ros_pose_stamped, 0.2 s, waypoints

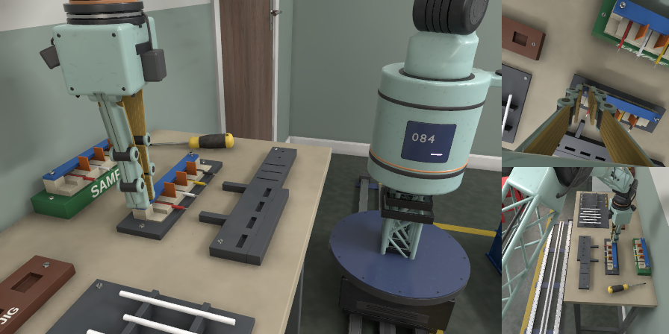R 772 -506 58, 0 0 -100, -98 -22 0, 14. Base. Camera 1170 -202 336, -85 -27 -46, -29 96 -2
pose: {position: {x: 0.7717, y: -0.5060, z: 0.0577}, orientation: {x: 0.781, y: -0.625, z: -0.001, w: 0.001}}
gripper: {position: 0.0137}
base: {forward: 0.0000, left: 0.0000, turn_left: 0.000}

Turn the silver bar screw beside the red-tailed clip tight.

pose: {position: {x: 0.7717, y: -0.5058, z: 0.0573}, orientation: {x: 0.881, y: -0.474, z: 0.000, w: 0.001}}
base: {forward: 0.0005, left: -0.0001, turn_left: 0.000}
